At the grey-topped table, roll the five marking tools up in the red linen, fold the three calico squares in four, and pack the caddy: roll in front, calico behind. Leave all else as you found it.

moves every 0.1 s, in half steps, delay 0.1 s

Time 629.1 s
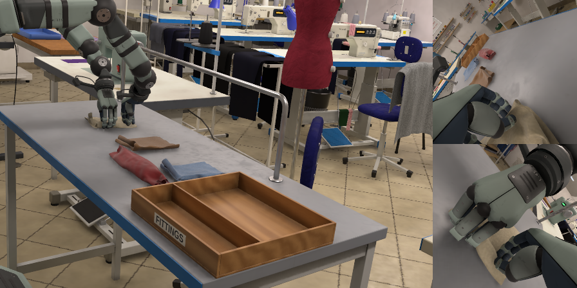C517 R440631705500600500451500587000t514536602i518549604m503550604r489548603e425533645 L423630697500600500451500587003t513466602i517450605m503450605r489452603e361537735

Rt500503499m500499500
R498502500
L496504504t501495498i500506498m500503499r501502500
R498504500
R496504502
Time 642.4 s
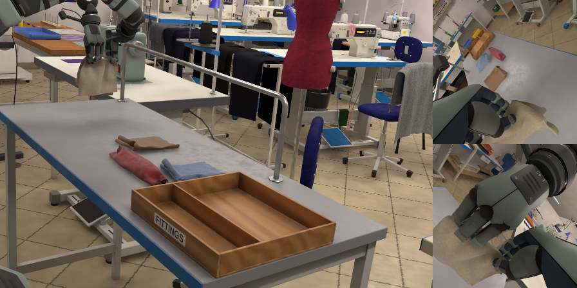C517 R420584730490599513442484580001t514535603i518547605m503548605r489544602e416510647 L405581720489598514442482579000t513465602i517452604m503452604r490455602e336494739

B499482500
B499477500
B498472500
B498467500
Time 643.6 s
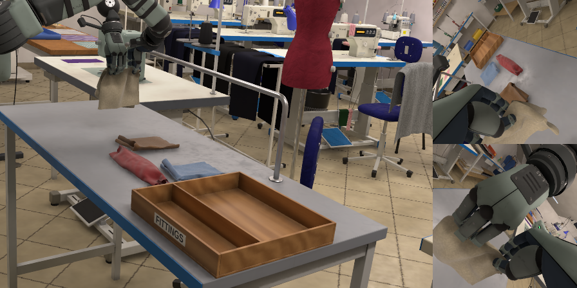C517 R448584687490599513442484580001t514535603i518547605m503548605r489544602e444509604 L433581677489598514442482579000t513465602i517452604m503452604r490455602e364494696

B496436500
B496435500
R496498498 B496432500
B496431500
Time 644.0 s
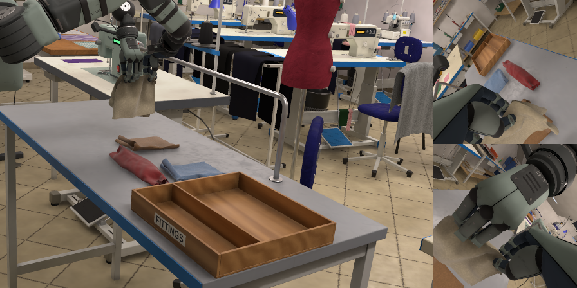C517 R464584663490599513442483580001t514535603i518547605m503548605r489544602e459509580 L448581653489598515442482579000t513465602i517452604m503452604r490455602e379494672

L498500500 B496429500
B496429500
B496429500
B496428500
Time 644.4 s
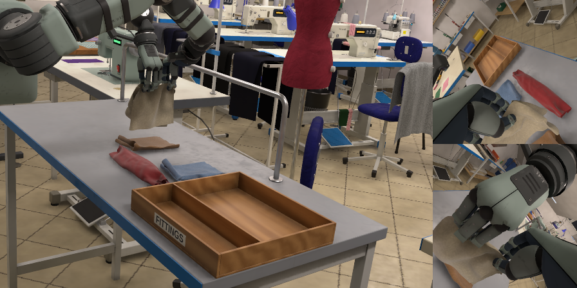C517 R481584637490599513442483580001t514535603i518547605m503548605r489544602e476509554 L465582627489598514442482579000t513465602i517452604m503452604r490455602e396494646

B496430500
B496431500
B496432501
B497433501
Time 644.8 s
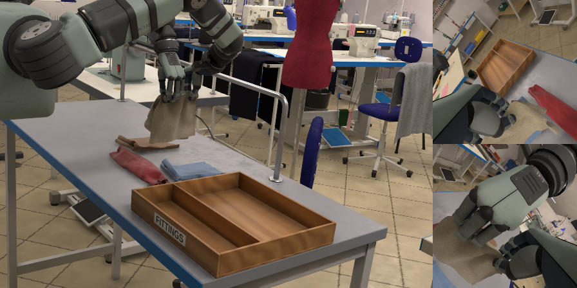C517 R497584612490599513442483580001t514535603i518547605m503548605r489544602e493509529 L482582602489598515442482579000t513465602i517452604m503452604r490455602e412494621

B497436500
B497437500
B496441500
B497444500
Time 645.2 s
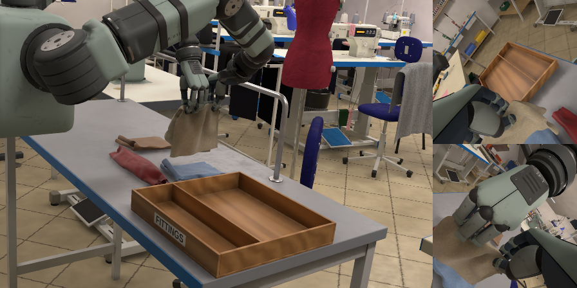C517 R512584589490599513442483579001t514535603i518547605m503548605r489544602e508509506 L497582579489598515442482579000t513465602i517452604m503452604r490455602e427494598

B497448500
B497450500
B497454500
B498459500
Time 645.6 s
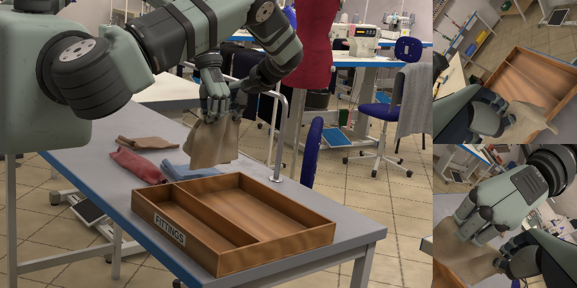C517 R524584571490599513442483579001t514535603i518547605m503548605r489544602e519509488 L509582561489598515442482579000t513465602i517452604m503452604r490455602e439494580

B498463500
B498467500
B498473500
B499477500
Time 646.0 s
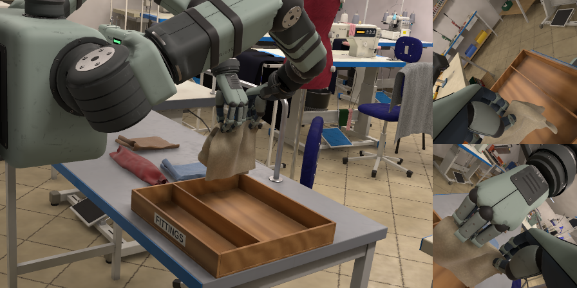C517 R532584558490599513442483579001t514535603i518547605m503548605r489544602e527509476 L517582548489598515442482579000t513465602i517452604m503452604r490455602e447494568

B499482500
B499487501
B500492500
hold
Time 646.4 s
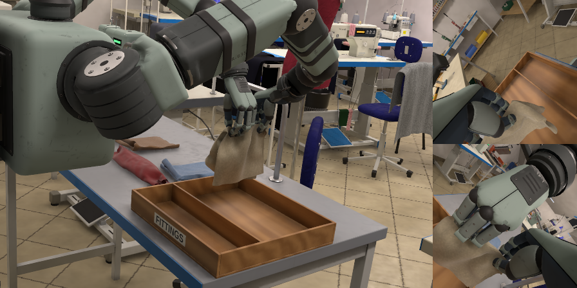C517 R535584553490599513442483579001t514535603i518547605m503548605r489544602e531509471 L520582543489598515441482579000t513465602i517452604m503452604r490455602e450494563

hold
hold
hold
hold
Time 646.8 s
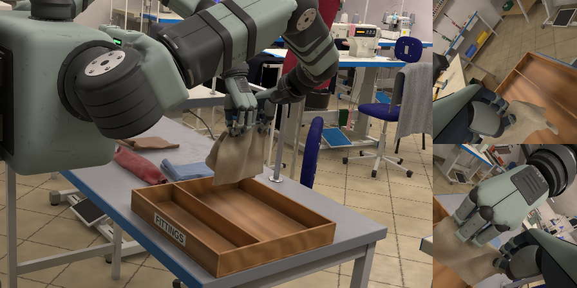C517 R535584554490599513442483579001t514535603i518547605m503548605r489544602e531509471 L520582544489598514441482579000t513465602i517452604m503452604r490455602e450494563

hold
hold
hold
hold
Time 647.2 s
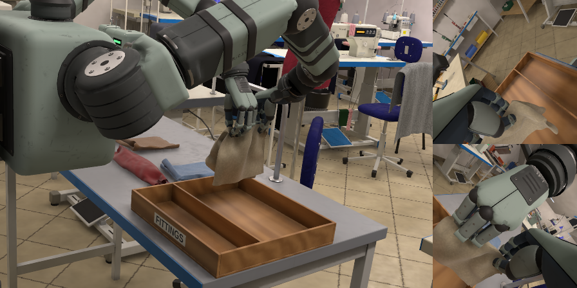C517 R535584554490599513442483580001t514535603i518547605m503548605r489544602e531509471 L520582544489598514442482579000t513465602i517452604m503452604r490455602e450494563

R496502500 L496502500
R496508500502500500500 L496508500502500500500
R494512501504500502500 L494514501504500502500
R494516503504500502500 L492518503504500504500
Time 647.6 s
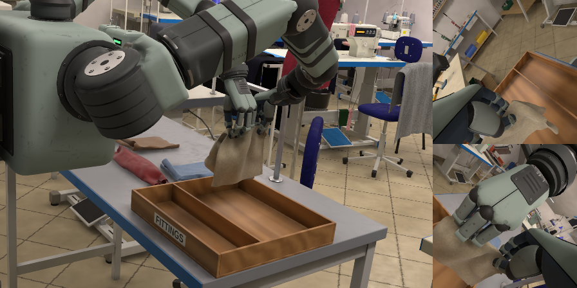C517 R535586554489598514442482579001t514535603i518547605m503548605r489544602e531511471 L519583544488598516442480579000t513465602i517452604m503452604r490455602e451495562

R492522503506500505500 L492522503506500505500
R489526505508500505500 L491526505506500503500
R491528505508500505500 L489528505506502503500
R492528503508500505500 L489528505508502505500
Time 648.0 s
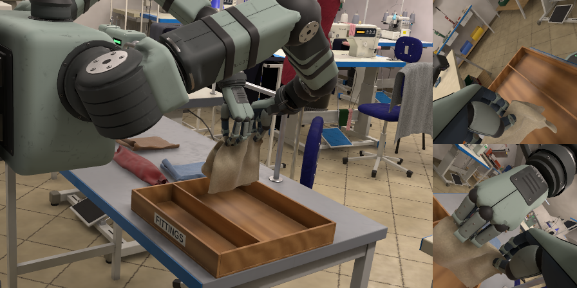C517 R533591555486597519442477578001t514535603i518547605m503548605r489544602e533515472 L518589546486597520443476578000t513465602i517452604m503452604r490455602e453496562

R492528503508500505500 L492530503507500507500
R494530501508500505500 L494530501508500505500
R498530498508500505500 L496530498508500505500
R498530496509500507500 L498530496509500507500
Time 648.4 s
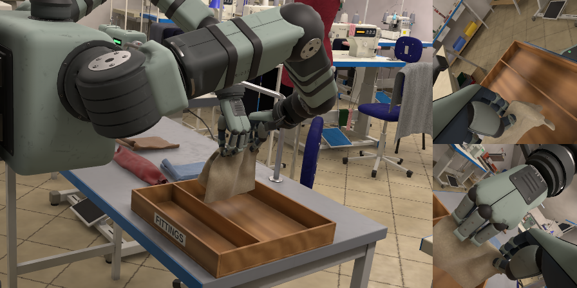C517 R532598556482595524444470577001t514535603i518547605m503548605r489544602e536522472 L516596546482595525444469577000t513465602i517452604m503452604r490455602e457498559

R503528492510500505500 L503528492509500507500
R507526487508500505500 L507526489508500505500
R510522483 L510520483
R512516479502500502500 L512516477502500500500
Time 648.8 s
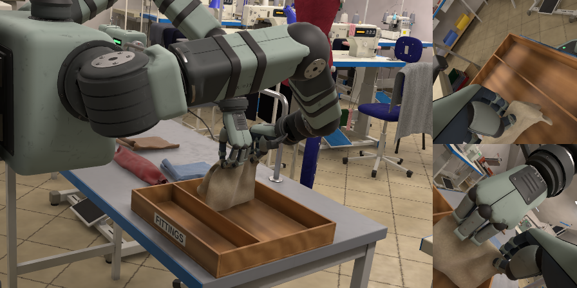C517 R533604554479593529445464575001t514535603i518547605m503548605r489544602e538528470 L518601544478593530445463575000t513465602i517452604m503452604r490455602e463501555

R514512477 L512512475
R514510475 L514510475
R514508475 L514508475
R515508473 L514508475
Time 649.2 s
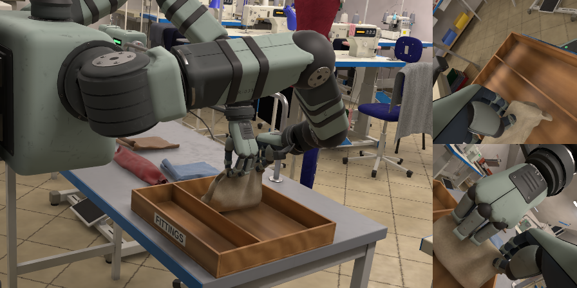C517 R537606549478593530445463575001t514535603i518547605m503548605r489544602e540530467 L522604539478593530445462575000t513465602i517452604m503452604r490455602e467504552

R514510475 L514508475500500500500
R514510475 L514510475
R514510477 L514512477
R514512477 L512514479
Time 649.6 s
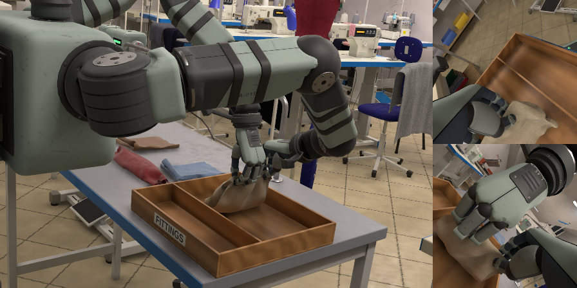C517 R541608544478593530445463575001t514535603i518547605m503548605r489544602e542531464 L526606534478593530446462575000t513465602i517452604m503452604r490455602e470507548

R512516479 L512516481
R510518479498500498500 L512516481498500498500
R510518481 L510518481
R510518483 L510520481
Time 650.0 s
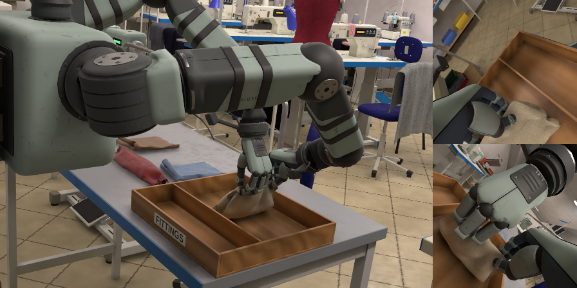C517 R544612539479593529445464575001t514535603i518547605m503548605r489544602e543534462 L529610530478593530445463575000t513465602i517452604m503452604r490455602e473511546

R512520481498500500500 L510520483498500498500
R512522481 L510520481
R510520483498500498500 L510520483
R510520483 L510520483
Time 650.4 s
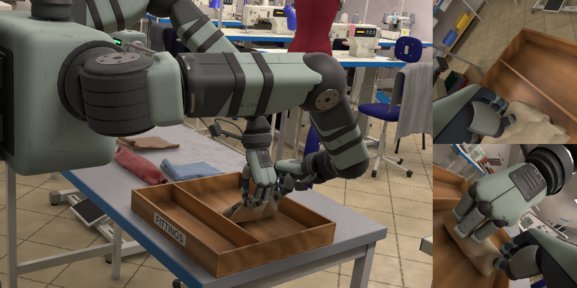C517 R547617535479594528445465576001t514535603i518547605m503548605r489544602e544537461 L532615526479593529445464576000t513465602i517452604m503452604r490455602e476516544

R510518483498500498500 L510520483498500498500
R510520481 L510520483
R510520483496502498500 L508520483496500498500
R508520483496500496500 L508520483494500495500
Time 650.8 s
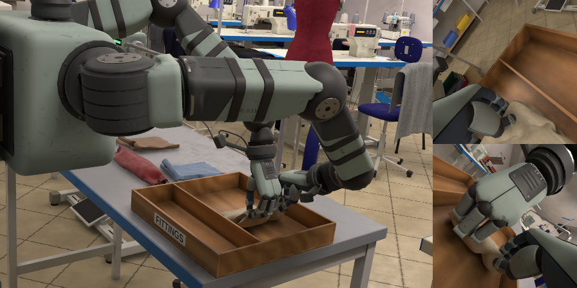C517 R550622532481594527444467576001t514535603i518547605m503548605r489544602e544541459 L534620522480594528445466576000t513465602i517452604m503452604r490455602e479521542

R507518487494500495500 L508518485494500495500
R505516488494500495500 L507516489494498495500
R503512490496500498500 L505514490
R503510490496500498500 L503510492496500498500
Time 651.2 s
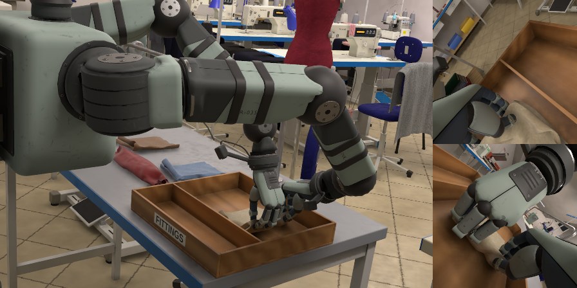C517 R552626529483596523443471577001t514535603i518547605m503548605r489544602e544542460 L537624519482595524443470577000t513465602i517452604m503452604r490455602e480525542

R503506492 L501508492
R500504496498500498500 L500506496498500498500
R498502498
hold
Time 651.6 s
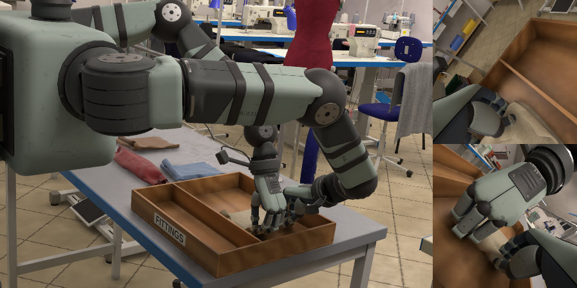C517 R553627528484596522443473578001t514535603i518547605m503548605r489544602e544542460 L537625518483596523443472577000t513465602i517452604m503452604r490455602e480526542

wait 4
R496496502 L496498502
hold
hold
R496498500
hold
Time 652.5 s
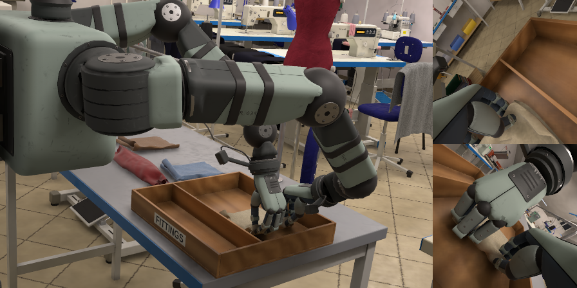C517 R553627528484596522443473578001t514535603i518547605m503548605r489544602e544542460 L537625518483596523443472577000t513465602i517452604m503452604r490455602e480526542

L498498500498500498500
R498498498496500498500 L498496498496500498500
R498496498494500495500i499495498 L498496498494500497500t500496499r500499500
R498496498494500495500t499502499i500498499m500500499r500503500 L498496498494500495500t500500501i500501499m501500500r500497500
R496496496492500495500t498494501i500503500m500503500r500507500 L500496496493500493500t499507502i500496501m500496501r500492500
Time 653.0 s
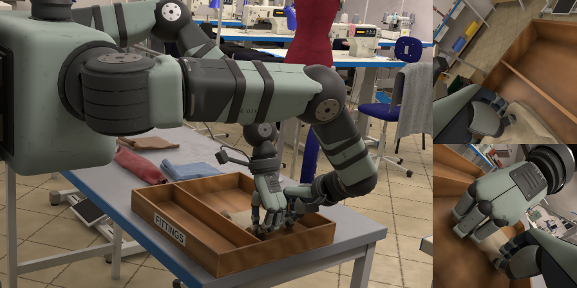C517 R553627527486597520443476578001t514535603i517547605m503548605r489544602e544540461 L538625517485597520443475578000t513465602i517452604m503452604r490455602e480526544

R498496496491500493500t498491501i500505500m500505500r501508500 L501494494491500493500t499509502i500495501m500495501r500492500
R500494496489500493500i500505501m500504501 L501494494489500493500t499510501i500495501m500495501
R500490496489500491500t500492501i500507501m500505501r500507500 L500492496489500491500t500508500i500495500m500495500r500494500
R498486496487500491500t500497500i500503500m500502500r500504500 L500488496487500489500t500503500i500498500m500498500r500498500
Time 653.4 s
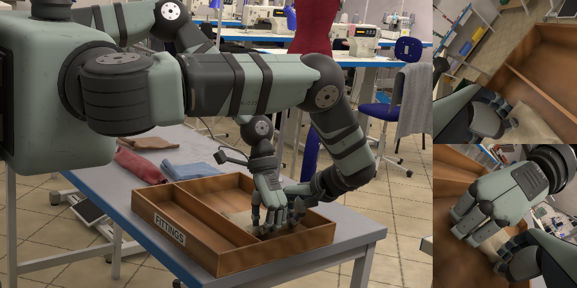C517 R554626526490599512442484580013t512527604i518552605m503552605r490552602e543535463 L539624516490599513442484580014t512474604i517447605m503447605r490447602e479527548

R498482496487500491500t500496500i500504500m500504500r500505500 L500480498487500491500t500503500i500496500m500496500r500496500e489506531
R496476500489500491500t500498500i500501500m500502500r500502500 L498476498489500491500i500498500
R494472501491500493500t500496500i500503500m500504500r500503500 L496474502491500493500t500503500i500497500m500497500r500497500
R494472503493500493500 L494472503493500493500t500503500i500498500m500498500r500498500
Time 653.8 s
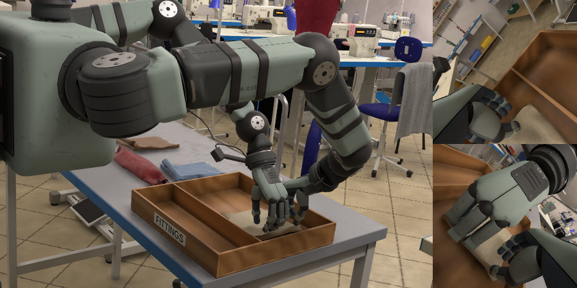C517 R554623525497600504441495581021t512523604i518556605m503556605r490557602e540527467 L539620515497600505441494581021t512477604i517444605m504443605r490443602e476526554

R494472503492500495500i500503500r500503500 L493472505492500495500i500498500m500498500r500498500
R491474505494500497500t500498500m500502500 L493472507t500502500i500498500
R491474509 L491474509498500498500
R489474509i500501500 L489476509m500499500r500499500
